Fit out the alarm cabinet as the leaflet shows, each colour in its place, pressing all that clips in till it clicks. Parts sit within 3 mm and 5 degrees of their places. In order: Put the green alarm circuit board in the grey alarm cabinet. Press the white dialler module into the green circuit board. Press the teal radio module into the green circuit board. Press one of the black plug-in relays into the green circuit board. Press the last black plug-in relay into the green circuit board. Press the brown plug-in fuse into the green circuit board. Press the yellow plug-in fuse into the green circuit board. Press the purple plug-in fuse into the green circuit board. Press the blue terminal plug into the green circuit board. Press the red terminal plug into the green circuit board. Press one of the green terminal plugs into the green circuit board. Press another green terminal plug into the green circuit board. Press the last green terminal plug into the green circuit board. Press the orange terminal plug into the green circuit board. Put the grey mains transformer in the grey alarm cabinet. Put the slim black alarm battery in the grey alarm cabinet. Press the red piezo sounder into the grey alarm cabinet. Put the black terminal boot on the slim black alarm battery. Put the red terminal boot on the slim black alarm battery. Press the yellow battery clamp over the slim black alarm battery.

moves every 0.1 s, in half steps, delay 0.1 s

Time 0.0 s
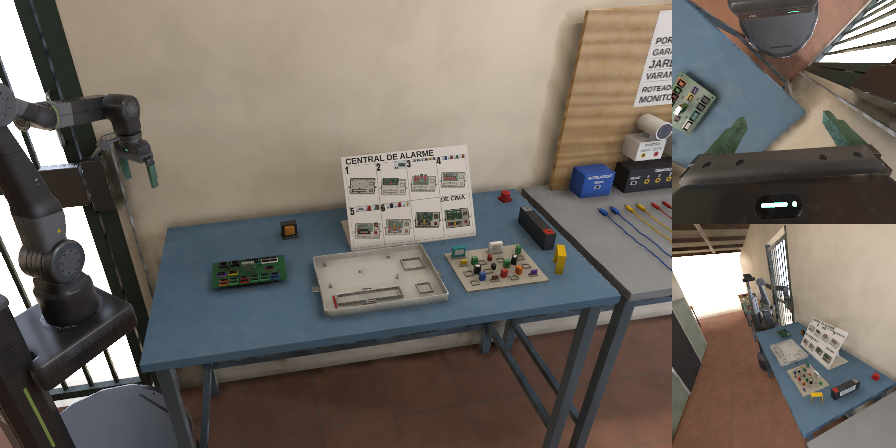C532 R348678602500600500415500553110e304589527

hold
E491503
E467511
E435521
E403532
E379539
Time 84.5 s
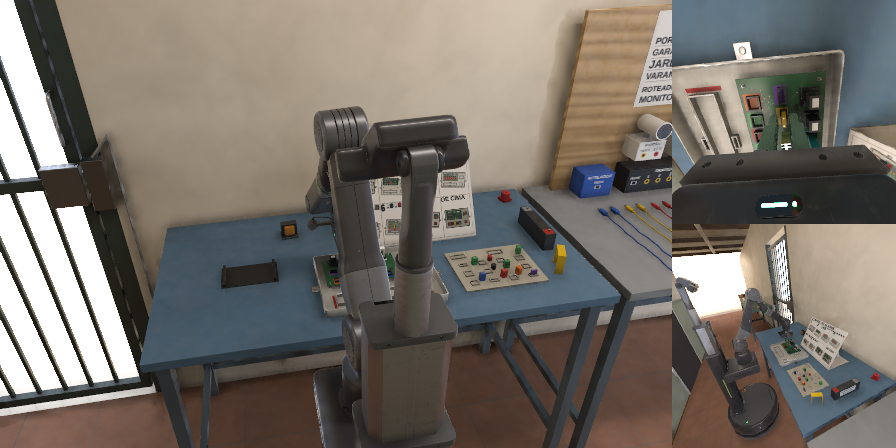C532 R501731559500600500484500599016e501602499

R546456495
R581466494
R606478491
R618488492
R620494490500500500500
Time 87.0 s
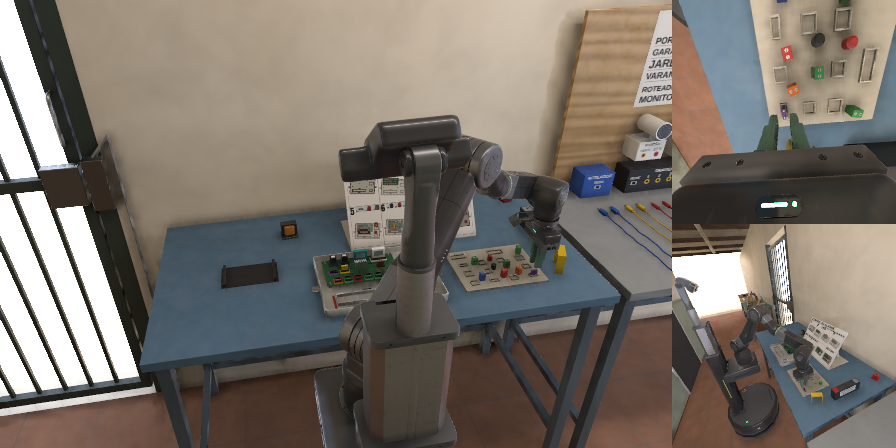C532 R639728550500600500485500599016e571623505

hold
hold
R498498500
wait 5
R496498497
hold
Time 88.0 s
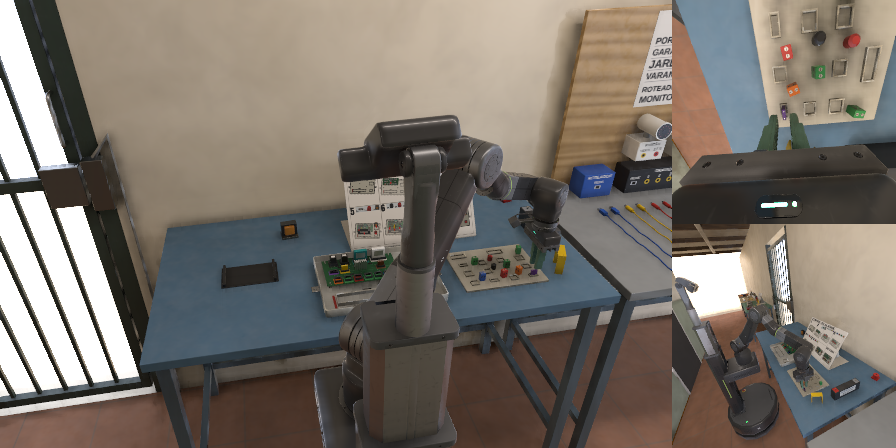C532 R639729550500600500485500599016e572624506

hold
hold
R498506500
R498514500502498500500
R498520500
R498524498
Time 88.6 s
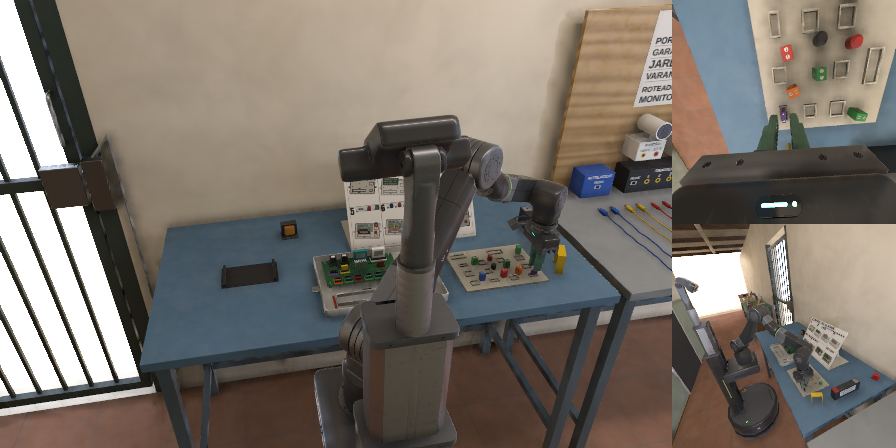C532 R638731550500600501484499599016e572624506

R498520498
R498512498
R498504498
hold
hold
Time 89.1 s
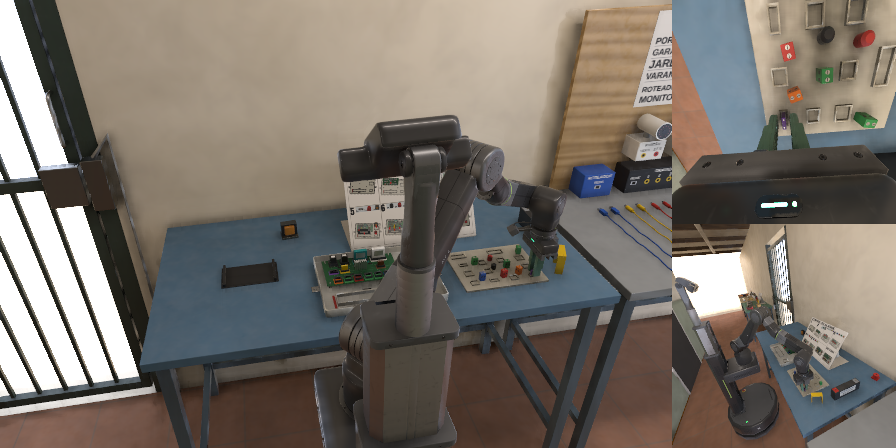C532 R638735550500600501484499599016e573626507

R498498498500500500484
hold
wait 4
R498496500
R498490500
R496480499
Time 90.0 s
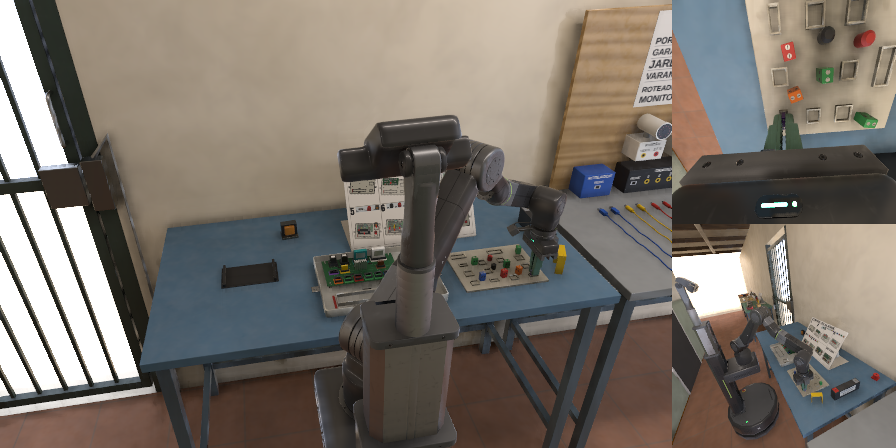C532 R638735550500600501484499599004e573626507

R482458498
R461442500
R426444501
R393458503
R376476505
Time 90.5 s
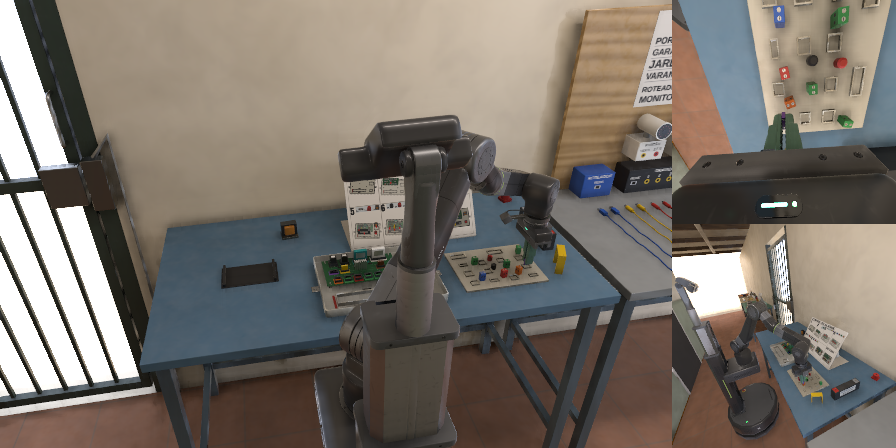C532 R629724551500600501484499599004e565618503

R374490505
R374496505
R372498504
R372498504
R372498504
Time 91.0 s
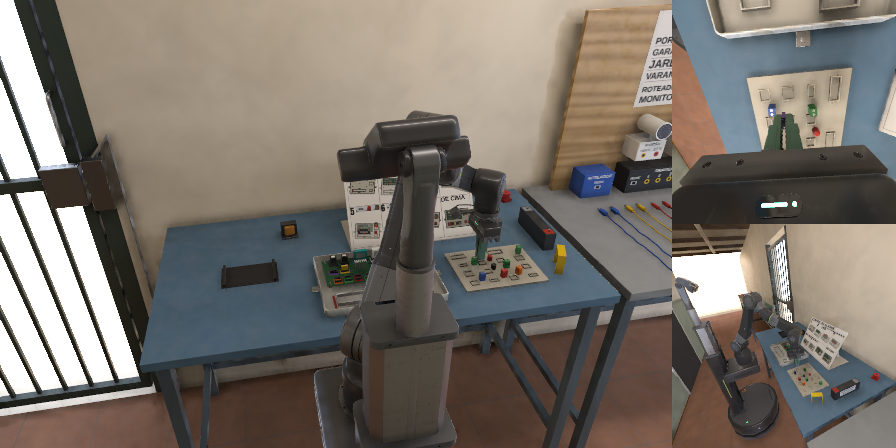C532 R595721552500600501484499599004e544605499

R372498504
R372498504
R372498504
R372498506
R372498506
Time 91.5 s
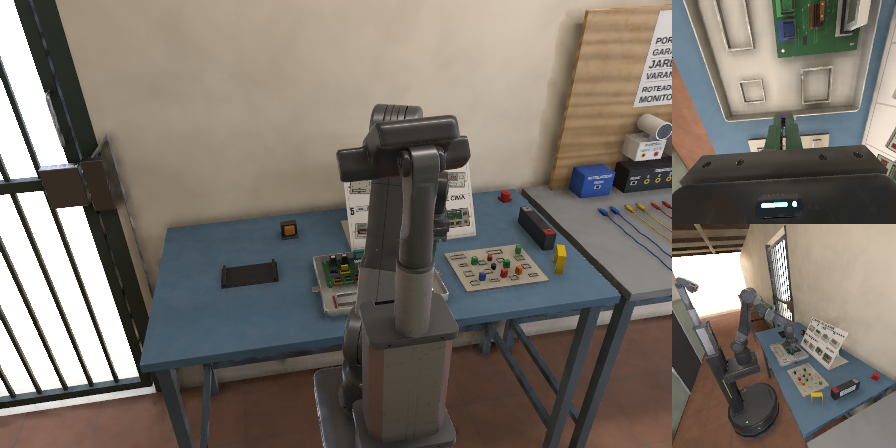C532 R559721554500600501484499599004e527599494

R372500504
R372498504
R372498504
R374500507
R378502508
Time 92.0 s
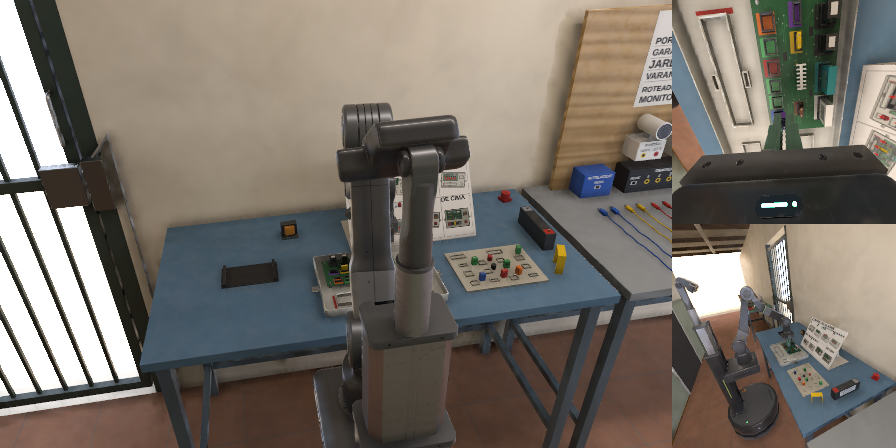C532 R524721555500600501484499599004e512597490

R386506507
R399512506
R426522503
R453528502
R477524501
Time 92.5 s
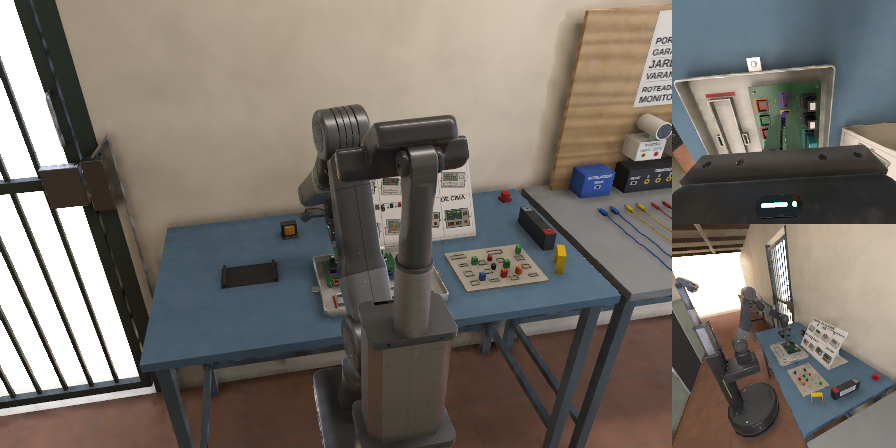C532 R495724557500600501484500599004e500599492

R496514501
R502506500
hold
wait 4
R502500498
hold
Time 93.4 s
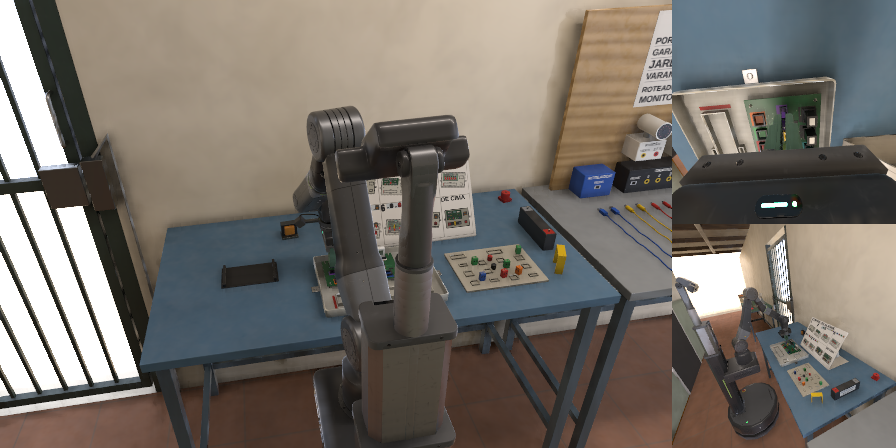C532 R492728557500600501484499599004e498601495

hold
hold
R500506498
R501514496498498500500
R500518498
R500516498
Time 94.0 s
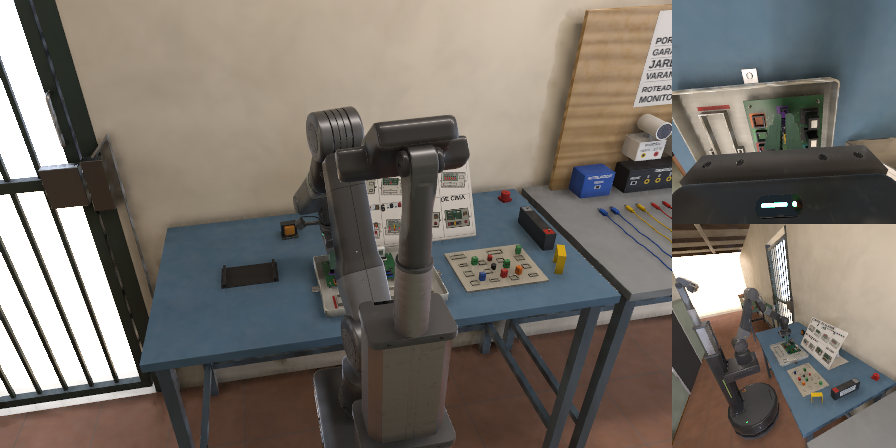C532 R492730557500600500483500599004e498602497

R502514498
R500510498
R500506498
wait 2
R500502498
R500498498
R500496498
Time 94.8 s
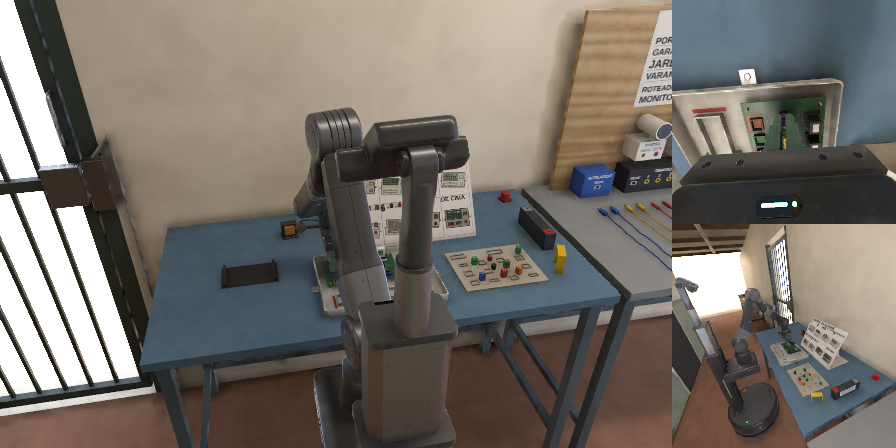C532 R492733557500600500483500599004e497603499

hold
hold
R500496498500500500520
hold
hold
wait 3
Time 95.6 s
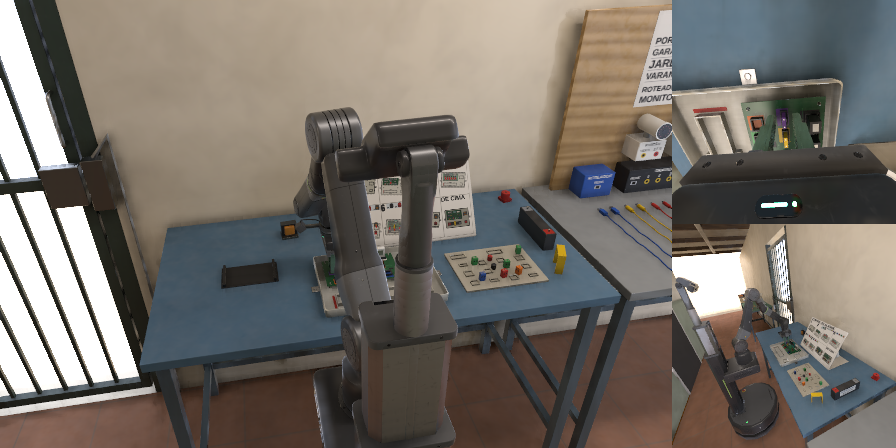C532 R492732557500600500483500599024e497603498

R502496498
R502490498
R507478497
R517462497
R544456495
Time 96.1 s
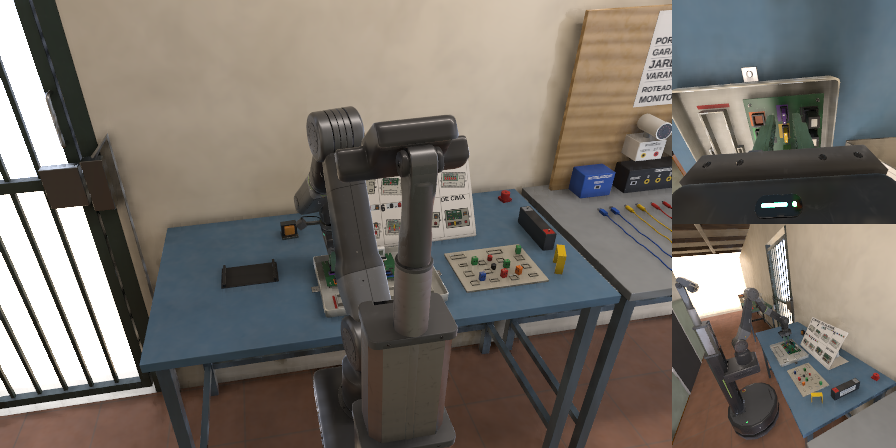C532 R493729557500600500483500599024e498602497

R580466490500502500500
R605478487
R615488487
R621494488
R621498486500502498500
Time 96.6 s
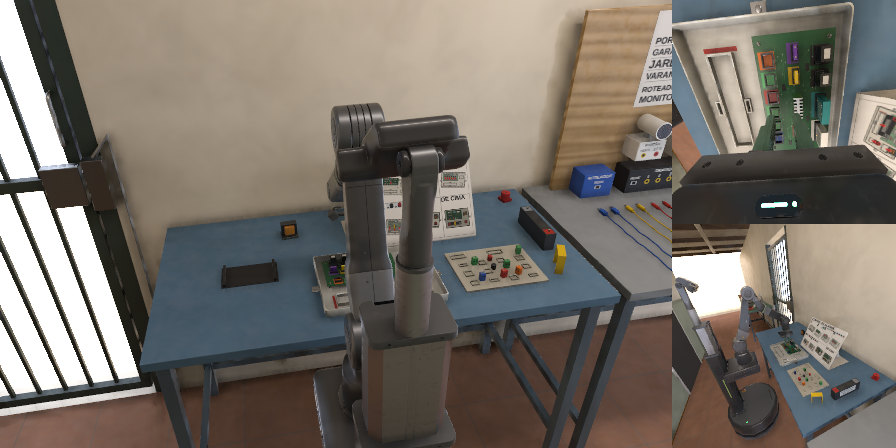C532 R519722555499600500484500599024e509597491

R621500486
R621500486
R621500486
R621500488
R623500489500502498500
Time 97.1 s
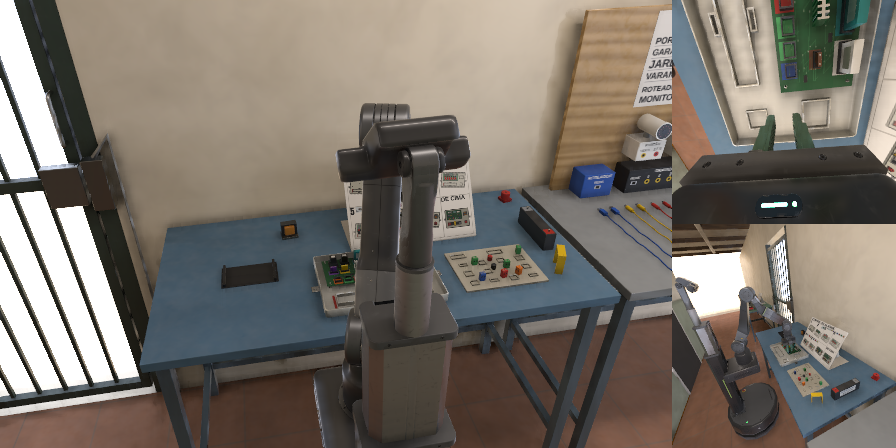C532 R552722551499600500485500599024e523598492

R623500489
R619500488
R615502487
R609506488
R596508489500502500500
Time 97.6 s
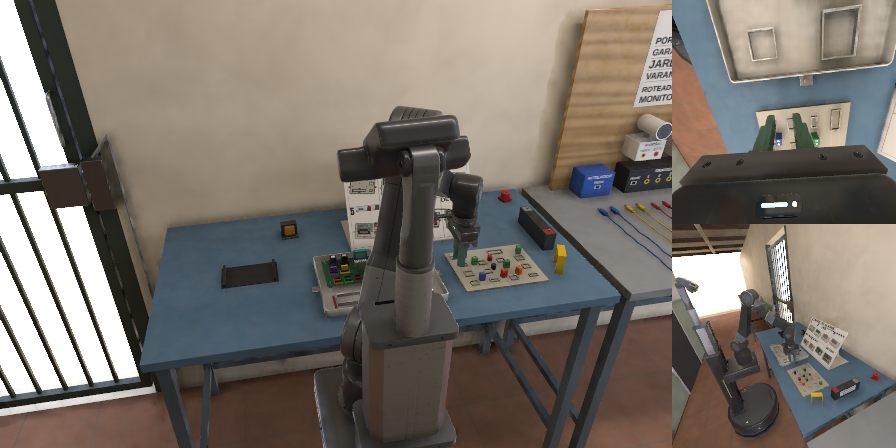C532 R585722548499600500486500599024e538602495

R575512493
R548518494
R523520497
R507514497
R500508498
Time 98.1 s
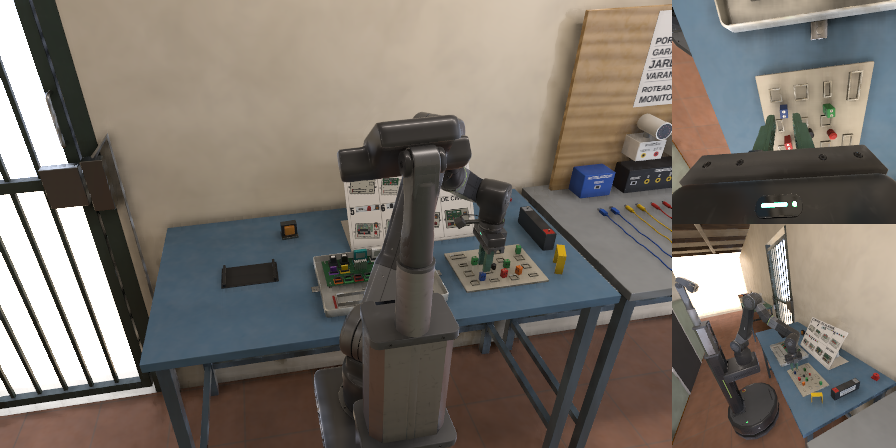C532 R601727547499600500487500599024e549607499

hold
hold
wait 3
R494498499
hold
hold
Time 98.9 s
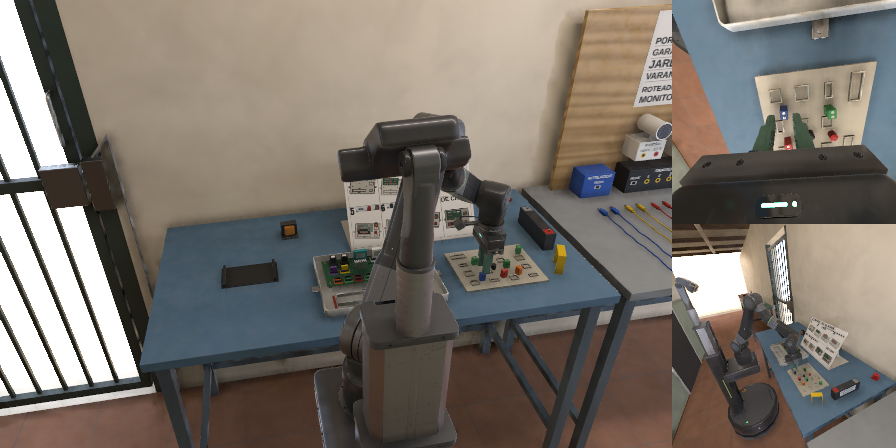C532 R600728547499600500487500599024e549608500

hold
R500506498500500498500
R500514498
R498522500
R498528500500502500500
R498522498
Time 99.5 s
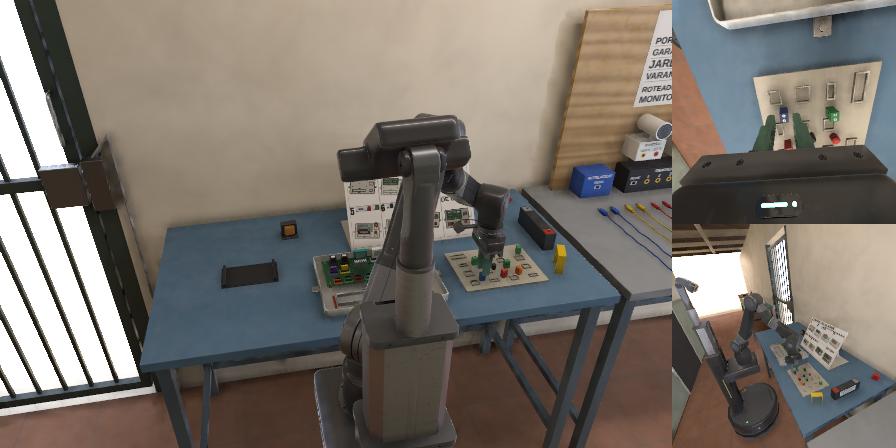C532 R600731547500600500487500599024e550609501

R498514498
hold
hold
hold
R498498498500500500476
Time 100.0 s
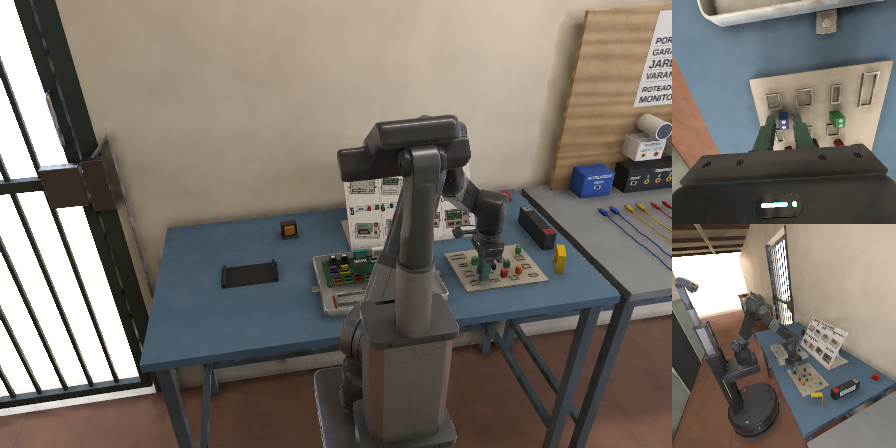C532 R600735547500600500488500599024e551610503

hold
hold
hold
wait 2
R498494500
R498488500
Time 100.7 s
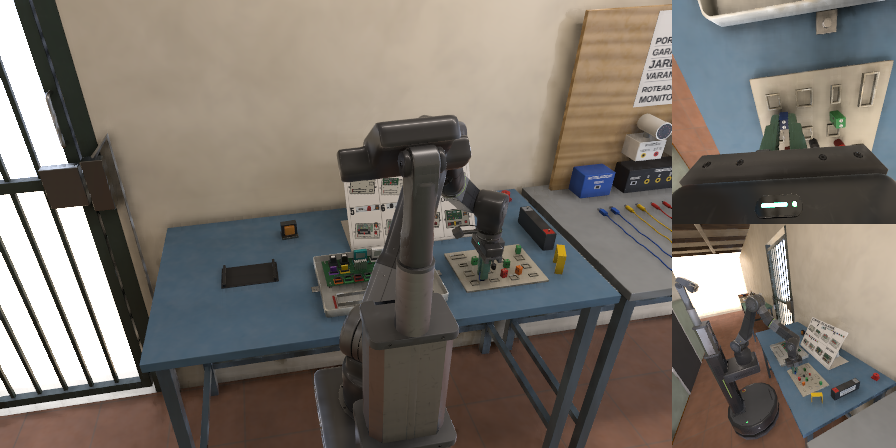C532 R600734547500600500488500599012e551610503

R490474498
R476456499
R448450504500498500500
R412458509
R390472510500498500500
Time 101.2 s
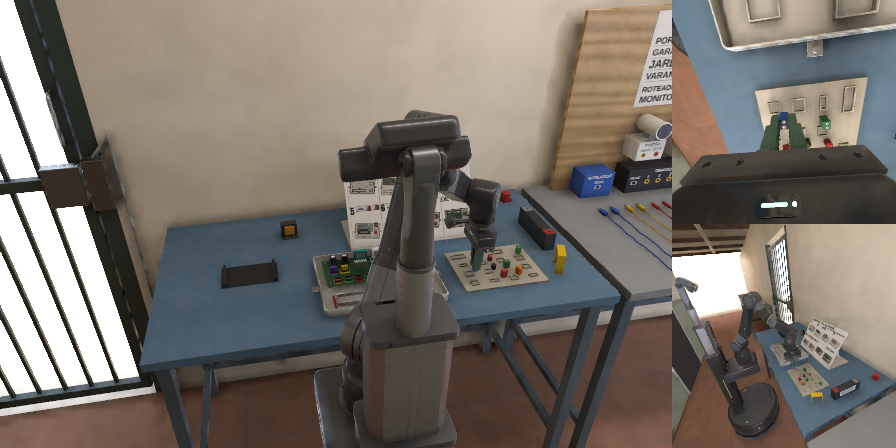C532 R592725548500600500487500599012e545606498

R381484510500498500500
R381492510
R380498510500498500500
R381500510
R385500511502498502500
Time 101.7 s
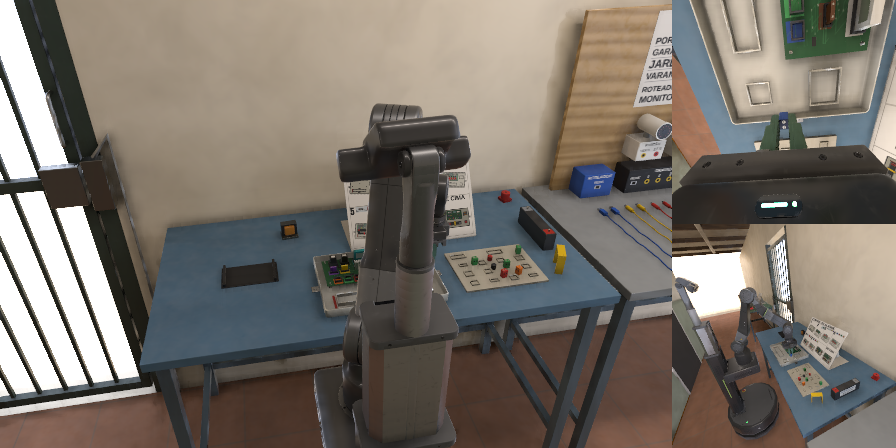C532 R559722551501600500485501599012e528599493

R394504509
R407506507500498502500
R429510506
R456516503
R479518502
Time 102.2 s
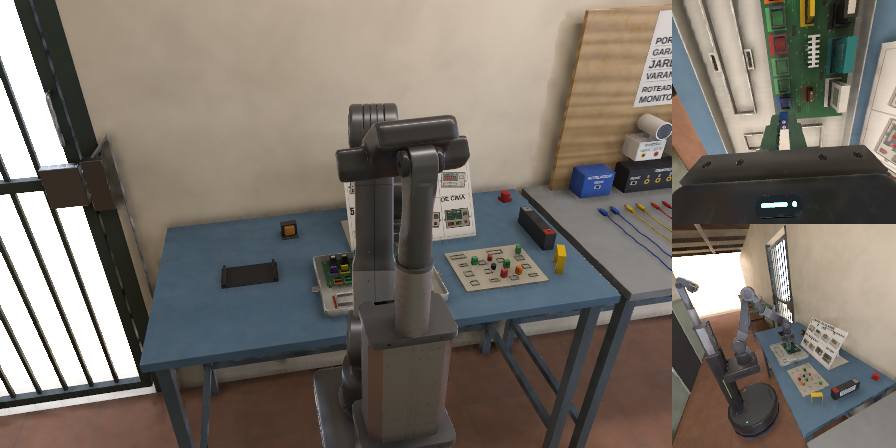C532 R534724553501600500484500599012e517598492

R492514500
R498506500
R500502498
hold
hold
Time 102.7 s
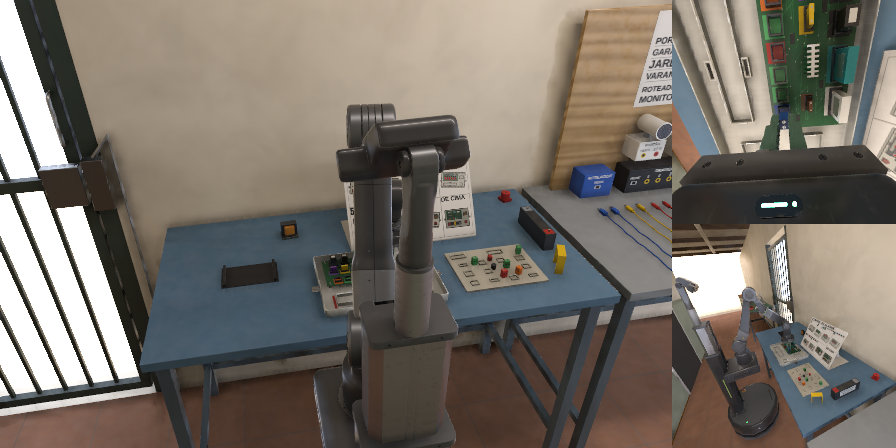C532 R533727553500600500484500599012e516599495

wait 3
R500498498
hold
hold
R500506498
R500514498
R500516498
R500516498
R500514498
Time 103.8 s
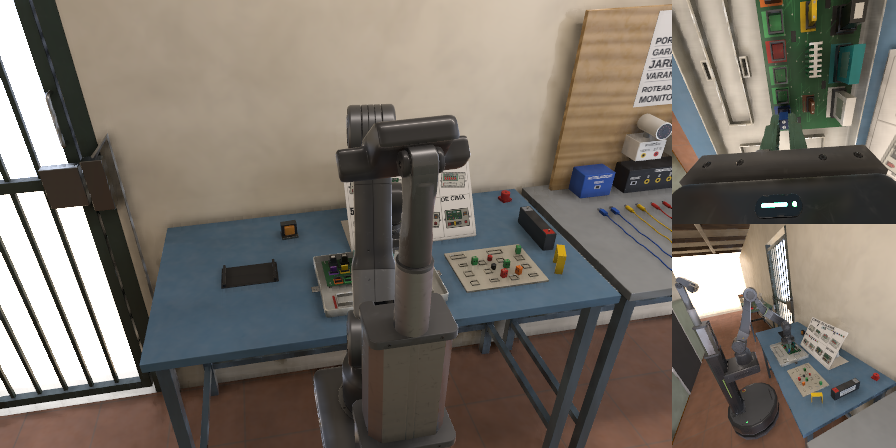C532 R533730553500600500484500599012e516600497

R500514498
R500516498
R500518498
hold
hold
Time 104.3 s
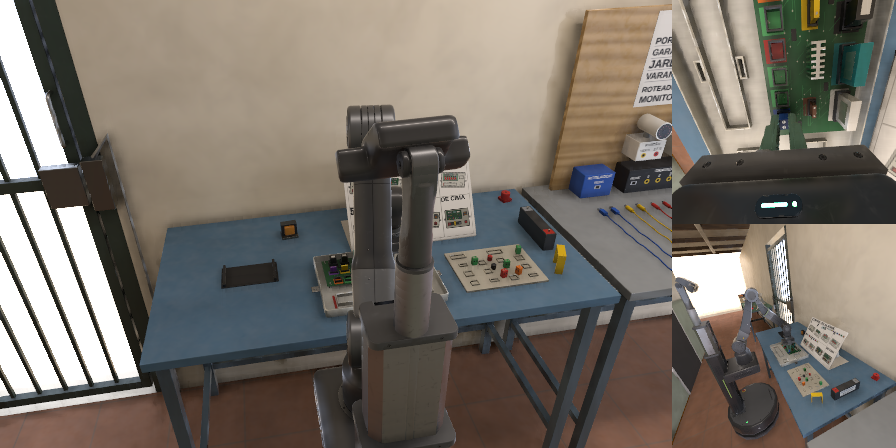C532 R533732553500600500484500599012e516601499

hold
R500504498
R500498498
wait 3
R500498498502498500514
R500498498502498500512
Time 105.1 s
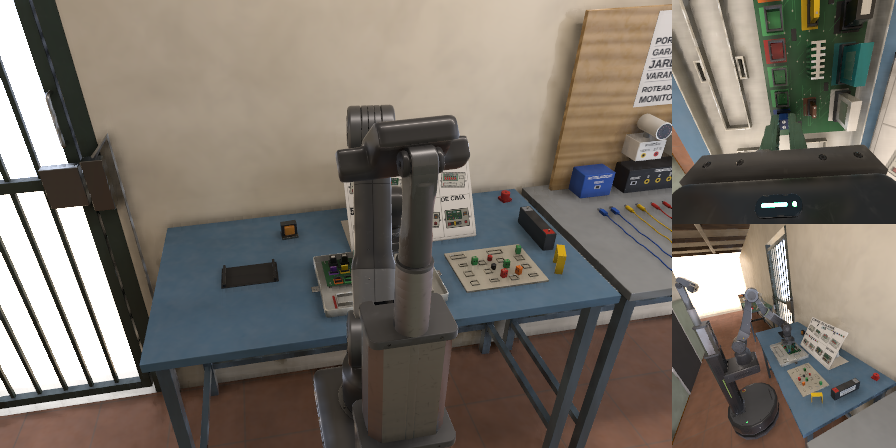C532 R533732553500600500484500599012e516601499

hold
hold
hold
hold
R500494498
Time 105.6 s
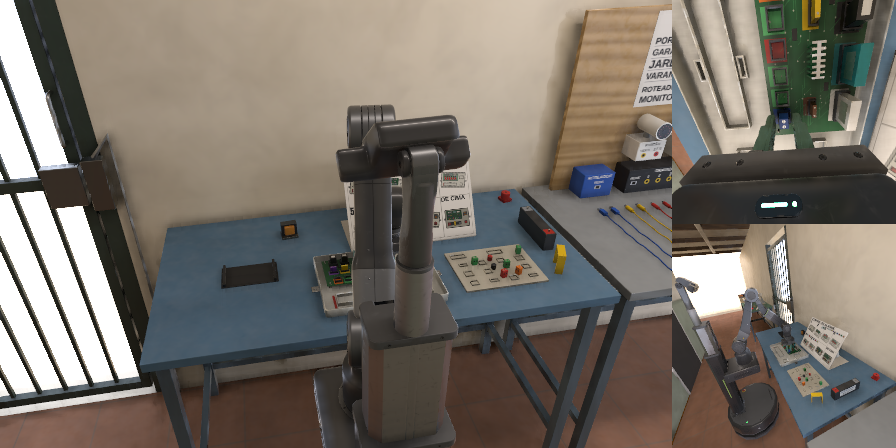C532 R533732553500600500483499599024e516601498

R500488498
R504478499
R513464498
R540460496500498500500
R577470493500496500500
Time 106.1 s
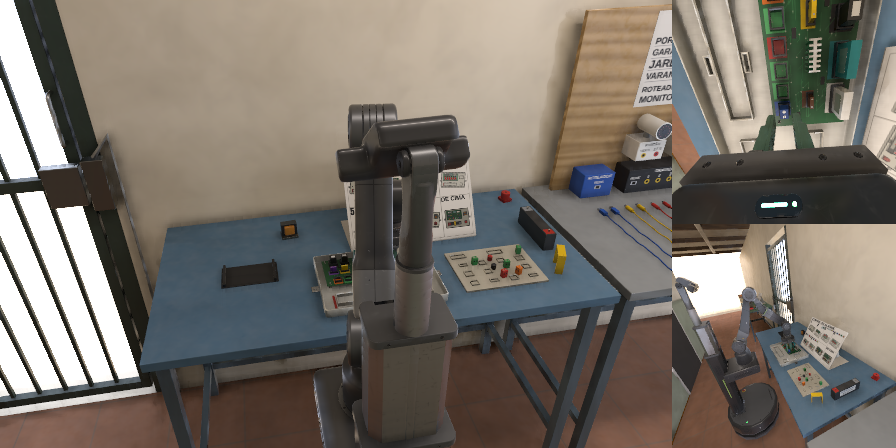C532 R535726553500600501483499598024e517599494

R605482495500496500500
R620490494500494498500
R624494493500492498500
R626498493498492500500
R626500493498494498500
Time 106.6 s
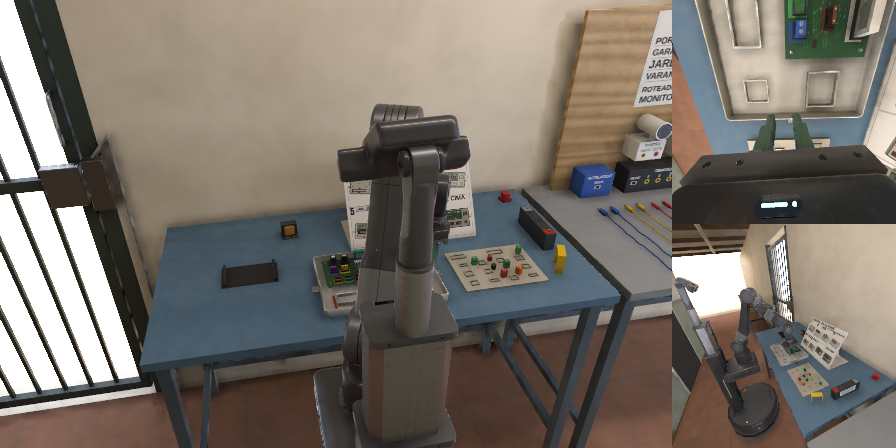C532 R566722552499600501477499597024e529600494

R626500493500494498500
R622500492500492498500
R620502492500492498500
R613504495500494498500
R601506494500496498500
